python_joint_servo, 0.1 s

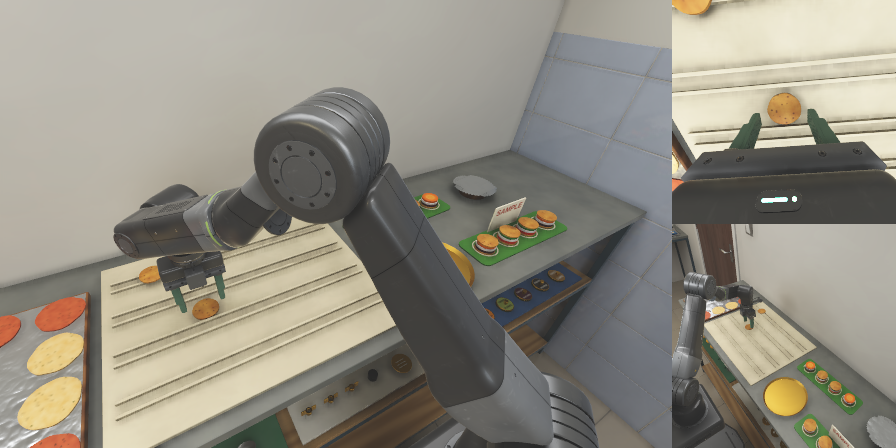R joints -38 50 65 0 65 38, 579 315 47, 0 0 -100, 0 -100 0, 67. Torso joints 411. Base. Camera 44 319 601, 69 -41 -60, -49 -87 3
arm.servo_j([-0.655, 0.867, 1.138, -0.004, 1.132, 0.657])
arm.gripper.move(0.067)
torso.move(0.411)
base.move(0.000, 0.000, 0.000)

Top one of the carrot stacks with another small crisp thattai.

arm.servo_j([-0.652, 0.864, 1.143, -0.004, 1.130, 0.654])
